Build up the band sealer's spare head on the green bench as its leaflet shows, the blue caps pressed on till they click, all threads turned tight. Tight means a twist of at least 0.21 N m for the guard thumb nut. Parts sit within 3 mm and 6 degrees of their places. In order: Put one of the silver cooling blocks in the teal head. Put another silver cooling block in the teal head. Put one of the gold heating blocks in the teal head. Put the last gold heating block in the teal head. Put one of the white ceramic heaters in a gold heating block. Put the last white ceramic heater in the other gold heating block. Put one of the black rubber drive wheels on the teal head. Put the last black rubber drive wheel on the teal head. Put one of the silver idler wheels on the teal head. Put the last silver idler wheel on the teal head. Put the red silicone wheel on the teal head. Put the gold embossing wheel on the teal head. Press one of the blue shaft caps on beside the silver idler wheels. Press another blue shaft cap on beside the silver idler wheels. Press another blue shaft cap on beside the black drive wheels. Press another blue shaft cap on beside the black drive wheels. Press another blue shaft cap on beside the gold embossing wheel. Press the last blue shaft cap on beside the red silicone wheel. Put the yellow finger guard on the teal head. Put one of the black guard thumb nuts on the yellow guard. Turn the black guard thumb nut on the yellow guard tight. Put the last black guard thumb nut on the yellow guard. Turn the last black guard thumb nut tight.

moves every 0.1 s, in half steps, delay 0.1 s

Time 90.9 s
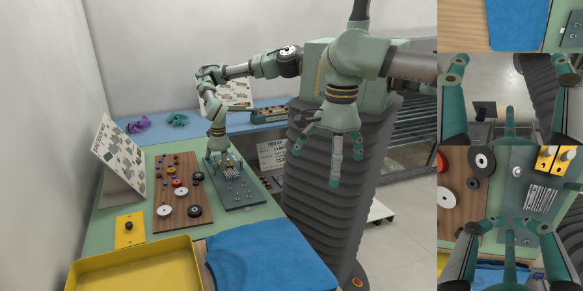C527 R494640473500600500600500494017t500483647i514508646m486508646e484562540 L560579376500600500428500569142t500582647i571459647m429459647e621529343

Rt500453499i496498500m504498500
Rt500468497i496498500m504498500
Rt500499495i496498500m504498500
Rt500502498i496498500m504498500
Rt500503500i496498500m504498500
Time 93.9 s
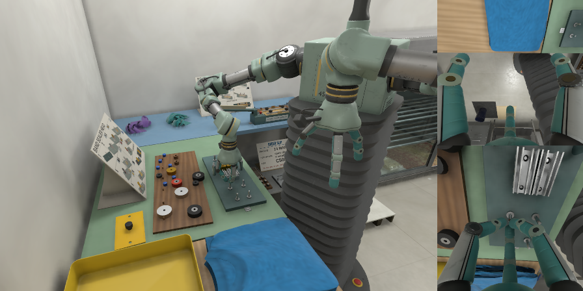C527 R504651466500600500599500484003t500485647i507503648m494503648e484573530 L560579376500600500428500569142t500582647i571459647m429459647e621529343

R502476502t500486500i517511499m483511499
R494456506500498500500t500481500i523514499m477514499
R481440515500496500500t500475500i526515500m474516500
R450440535500492500500t500479500i520512500m480512500
R419450559500486500500
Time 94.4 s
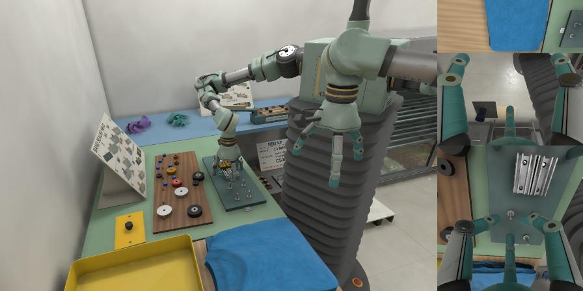C527 R503646467500600500599500485047t500468647i527516647m473515647e483570532 L560579376500600500428500569142t500582647i571459647m429459647e621529343

R388470580500482500500
R369486594500480500500
R369506594500480500500
R379526587500480500500m499500500
R408548567500480500500
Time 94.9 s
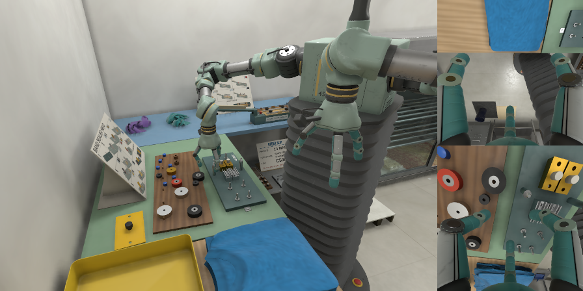C527 R482641481500600500600500496075t500454647i540523647m461523647e487559547 L560578376500600500428500569142t500582647i571459647m429459647e621529343

R438566546500480502500
R467570526500482502500
R487558513500486502500
R496540506
R502524504e495508488
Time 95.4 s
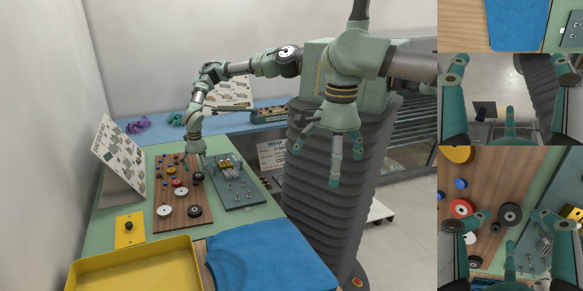C527 R469651490501600500600499508076t500454647i540523647m460523647e488560549 L559579376500600500428500569142t500582647i571459647m429459647e621529343

R504514500
R502508498
hold
R502502500
hold
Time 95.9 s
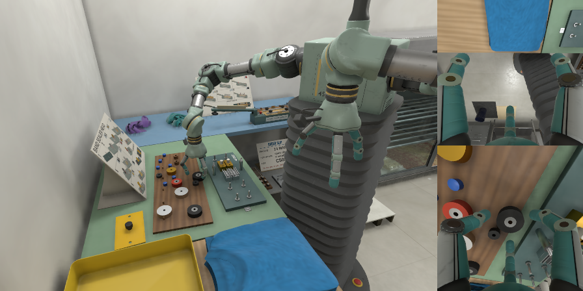C527 R468657490500600500599500510076t500454647i540523647m460523647e488561548 L560579376500600500428500569142t500582647i571459647m429459647e621529343

R504498502
hold
hold
R504498500t500501500i499500500m501500500
R504508500t500505500i496497500m504498500
R504518500
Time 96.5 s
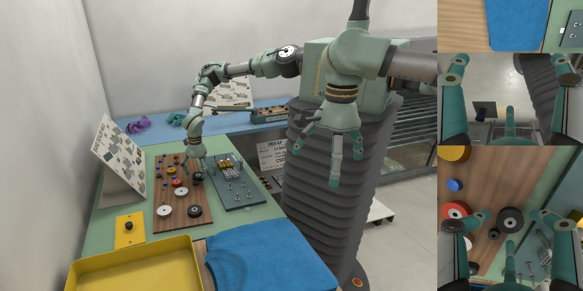C527 R468657490500600500599500510075t500454647i539523647m461523647e488561548 L560579376500600500428500569142t500582647i571459647m429459647e621529343

R502524500t500505500i496497500m504497500
R502522500t500505500i496498500m504497500
R502514500t500505500i495498500m505497500
Rt500506500i495498500
Rt500506500i495497500m505498500
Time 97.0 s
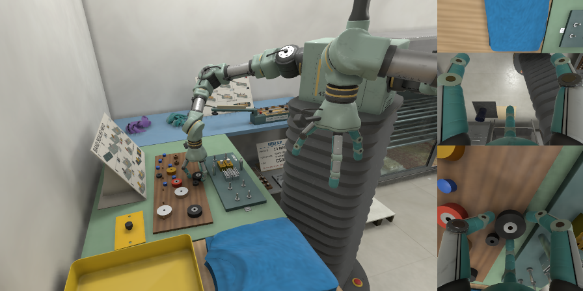C527 R468661490500600500599500510060t500462647i533519647m467519647e488564546 L559579376500600500428500569142t500582647i571459647m429459647e621529343

Rt500506500i496497500m505497500
Rt500506500i496497500m505497500
Rt500506500i496497500m505497500
Rt500505498i494497498m506496498
R502498500t500514495i483490493m517490493
Rt500522490i473484486m527484486
Rt500523490i472483485m529483485
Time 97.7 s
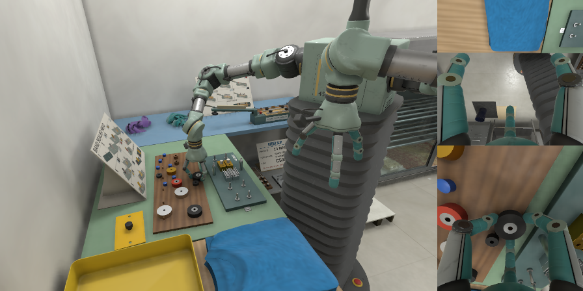C527 R468662490500600500599500510048t500469647i528517647m472517647e488564546 L560579376500600500428500569142t500582647i571459647m429459647e621529343

R504494500t500523490m528483486
R504482500m527483486
R504462500
R506428498498502500500
R516400491500506500500
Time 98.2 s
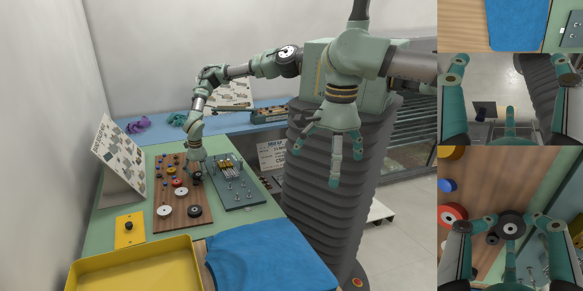C527 R469660490500600500599500510047t500470646i527516646m473517646e488563547 L559579376500600500428500569142t500582647i571459647m429459647e621529343

R539390476500510500500
R570400454500516500500
R604426432500518500500
R629452413500520500500
R641480406500520500500e469540420
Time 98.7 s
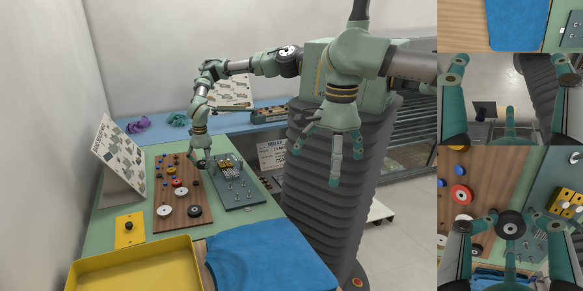C527 R477642485500600500600500503047t500470646i527516646m473517646e488557549 L560578376500600500428500569142t500582647i571459647m429459647e621529343

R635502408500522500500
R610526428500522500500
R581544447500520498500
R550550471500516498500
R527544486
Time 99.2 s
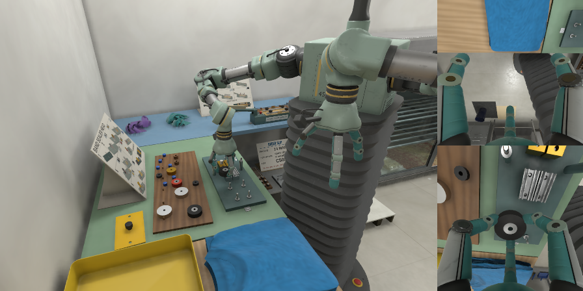C527 R501643468500600500599500489047t500470646i527516646m473517646e483567534 L560579376500600500428500569142t500582647i571459647m429459647e621529343

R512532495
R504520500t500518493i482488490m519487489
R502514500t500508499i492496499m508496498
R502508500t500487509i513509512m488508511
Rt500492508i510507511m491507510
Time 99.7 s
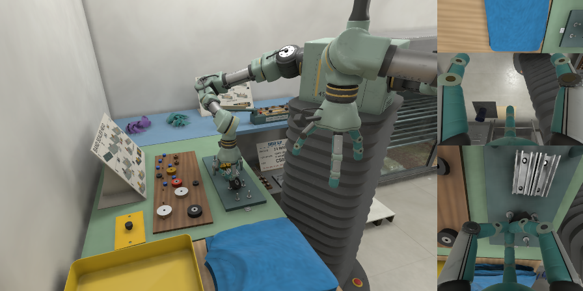C527 R504650466501600500599499484000t500491639i506502636m494502637e484572531 L560579376500600500428500569142t500582647i571459647m429459647e621529344

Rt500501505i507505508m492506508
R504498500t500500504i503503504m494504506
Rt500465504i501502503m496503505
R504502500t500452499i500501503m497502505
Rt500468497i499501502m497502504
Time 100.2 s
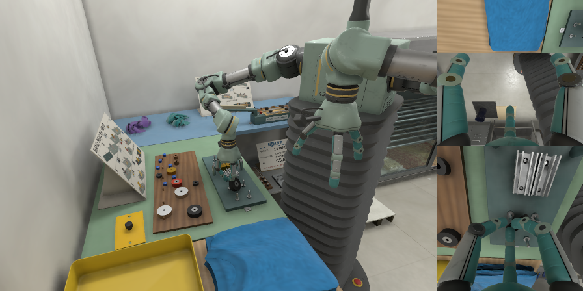C527 R503650466500600500599500484010t500479650i510505644m493504642e484572531 L560579376500600500428500569142t500582647i571459647m429459647e621529344

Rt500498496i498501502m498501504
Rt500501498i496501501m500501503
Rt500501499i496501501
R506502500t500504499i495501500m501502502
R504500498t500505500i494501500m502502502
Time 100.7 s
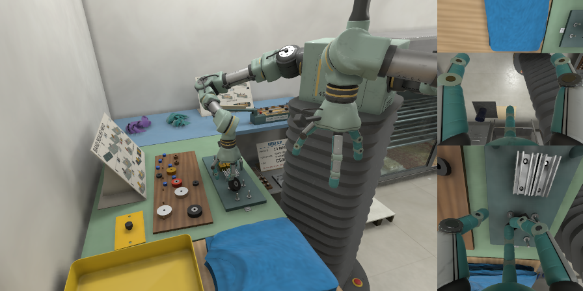C527 R503650466500600500599500484027t500450647i510502646m495501645e484572531 L560579376500600500428500569142t500582647i571459647m429459647e621529344

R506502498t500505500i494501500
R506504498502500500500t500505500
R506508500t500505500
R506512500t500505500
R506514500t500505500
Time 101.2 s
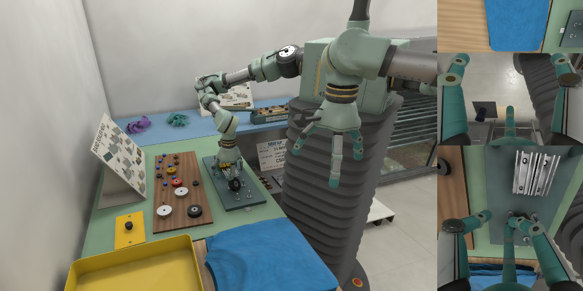C527 R504649466500600500599500484022t500456647i509500648m496499646e484572531 L560579376500600500428500569142t500582647i571459647m429459647e621529344

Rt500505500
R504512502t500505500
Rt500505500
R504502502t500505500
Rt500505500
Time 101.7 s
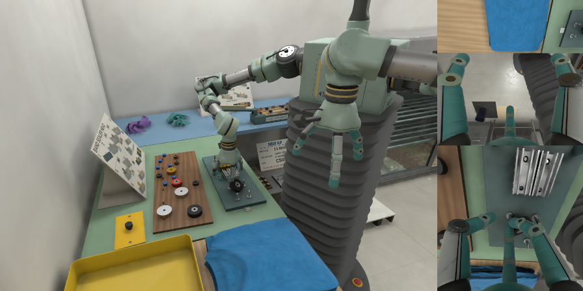C527 R504652466501600501599500484016t500464647i508502648m495500647e484573530 L559579376500600500428500569142t500582647i571459647m429459647e621529344

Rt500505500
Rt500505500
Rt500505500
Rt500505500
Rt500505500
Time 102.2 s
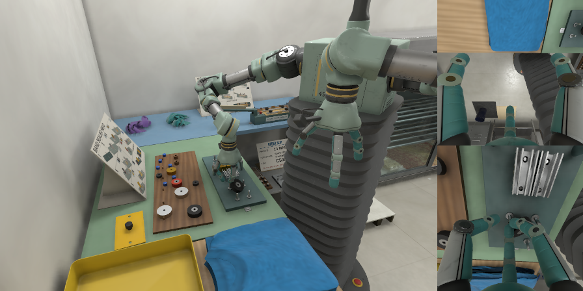C527 R504652466501600501599500484011t500472647i508503648m495501647e484573530 L560579376500600500428500569142t500582647i571459647m429459647e621529343

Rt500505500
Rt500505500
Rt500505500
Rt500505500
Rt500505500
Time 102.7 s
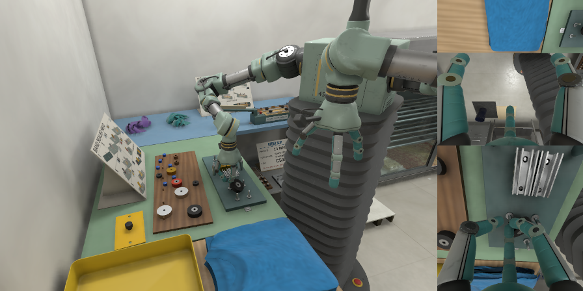C527 R504652466501600501599500484007t500479647i508503648m495501647e484573530 L560579376500600500428500569142t500582647i571459647m429459647e621529343

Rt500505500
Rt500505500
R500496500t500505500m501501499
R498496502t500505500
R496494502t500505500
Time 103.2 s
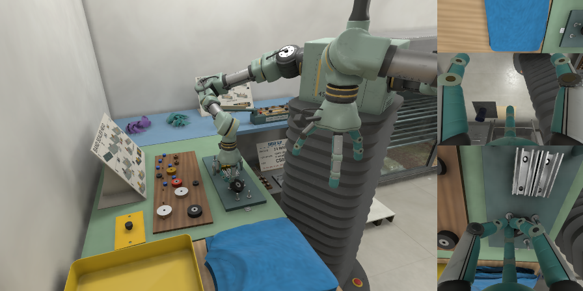C527 R504652466501600501599500484002t500487647i508503648m495501647e484573530 L560579376500600500428500569142t500582647i571459647m429459647e621529343

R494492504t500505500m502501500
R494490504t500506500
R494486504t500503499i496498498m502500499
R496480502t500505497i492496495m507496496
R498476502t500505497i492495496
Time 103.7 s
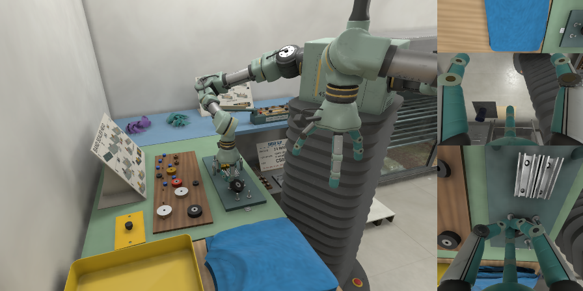C527 R503651467501600501599500484000t500492648i507504648m494504648e484572531 L560579376500600500428500569142t500582647i571459647m429459647e621529343

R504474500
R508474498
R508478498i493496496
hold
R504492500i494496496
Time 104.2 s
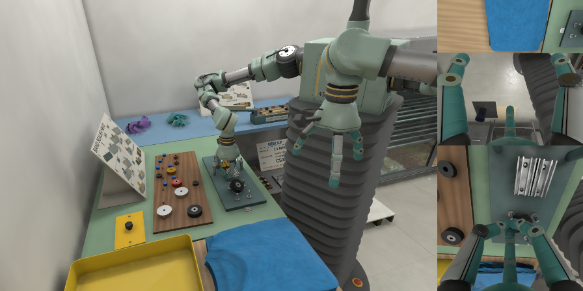C527 R503647467501600501599500484000t500492647i506503648m494503647e483570532 L560579376500600500428500569142t500582647i571459647m429459647e621529343

Rm506496497
hold
hold
R504498500502492500500t500503498i496498497m504498497
R506498498506482500500t500490501i508504500m492505500
R512498495512464499500t500478501i523513500m480511500
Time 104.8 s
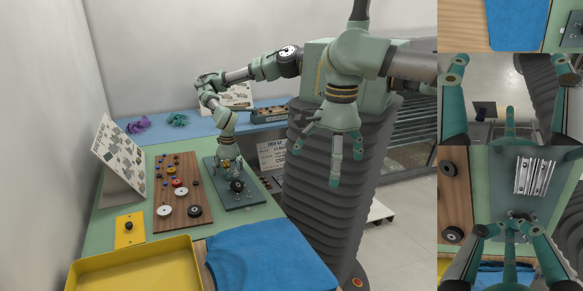C527 R503646467501600501599500485000t500492647i507503648m494503648e483570532 L560579376500600500428500569142t500582647i571459647m429459647e621529343

R516500493516446499500t500468500i525515499m470517499
R524502491522432499500t500477499i525515499m474515500
R527504486524424501500t500485498m483510499
R533506486526420505500
R537508484526420507500i503502500m498502500
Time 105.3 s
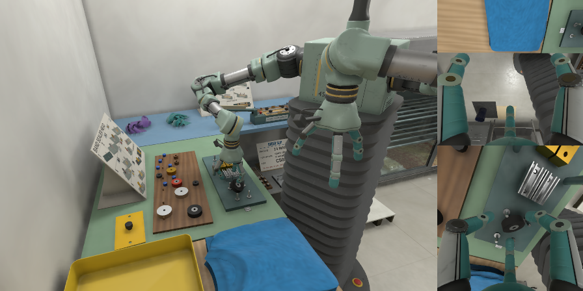C527 R506647465498599514597498525065t500460647i535520647m464520647e481570521 L560579376500600500428500569142t500582647i571459647m429459647e621529344

R539508486525420511500i500501500
R539508486523420513500e497490376
R535508488523418515500e503490376
R530510490521418517500e509488377
R524510493519422519500e515486381
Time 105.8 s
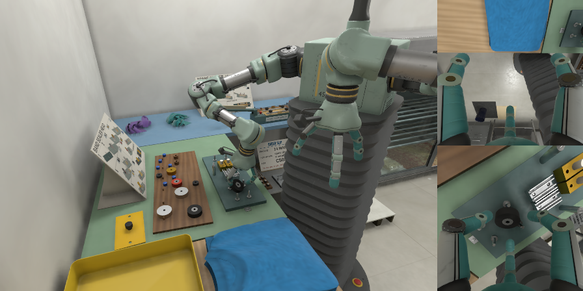C527 R513649463479595524569497573068t500458646i536521647m463521647e480569499 L560579376500600500428500569142t500582647i571459647m429459647e621529344

R520508497515426519500e519468375
R514506499511440515500e520458387
R508504502507458512500e519458407
R502500502504476508500
hold
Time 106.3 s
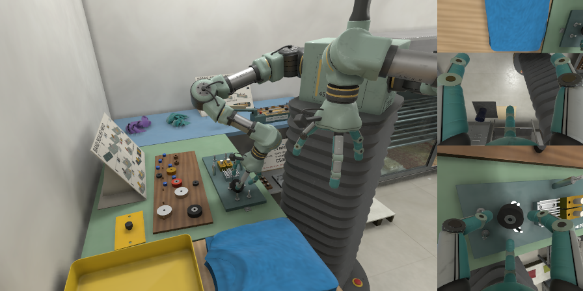C527 R515651462461590519534495594068t500458646i536521647m463521647e483564476 L560579376500600500428500569142t500582647i571459647m429459647e621529344

hold
hold
R502498502
hold
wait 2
R502500502
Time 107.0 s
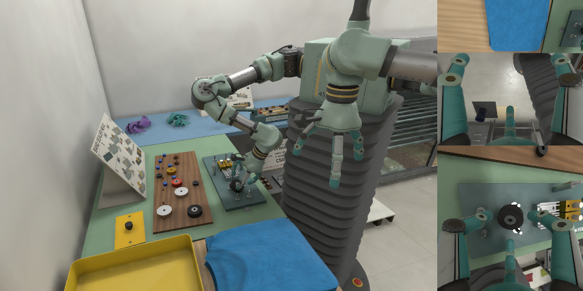C527 R515651462458589518530494595068t500458646i536521647m463521647e484562472 L560579376500600500428500569142t500582647i571459647m429459647e621529343

hold
hold
R500498502
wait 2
R500500502500500502500t500501500i498498499m503499499
R498504502502502504500t500506499i492495498m509495498
R498508504504504506500t500502500i497498499m503498499
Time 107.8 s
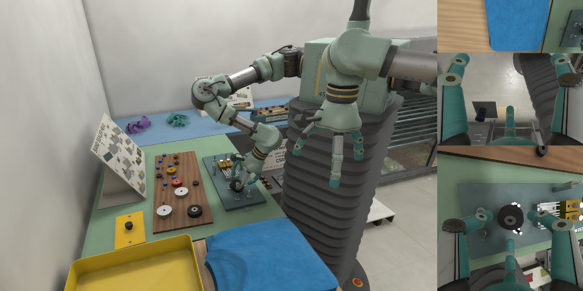C527 R515651462458589518530494595067t500458646i535521646m464521646e484563472 L560579376500600500428500569142t500582647i571459647m429459647e621529343

R496510504504504506500t500507499i491495498m508495498
R496512504504504506500t500499501i503502501m497501501
R494512504
R496510504i505503502
R496510504
